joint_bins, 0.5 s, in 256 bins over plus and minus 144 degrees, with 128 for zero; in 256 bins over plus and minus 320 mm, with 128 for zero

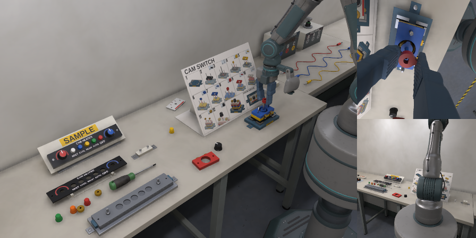R joints -22 21 132 2 31 -78, 367 141 111, -9 -2 -100, -98 -15 9, 28. Torso joints 169. Base. Camera -534 1135 956, 69 -41 -59, -51 -86 0

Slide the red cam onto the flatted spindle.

128 129 128 128 127 128 53 128 128 128 128
